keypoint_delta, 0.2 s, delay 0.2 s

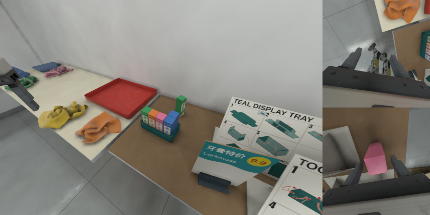R 754 410 122, 0 100 0, 90 0 -44, 74. L -387 187 208, 0 100 0, 87 0 50, 75. Base. Head 0 40. Camera 1354, 0 64 77, 100 0 0

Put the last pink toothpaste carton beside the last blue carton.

R500500500529500485471500515 B500500500
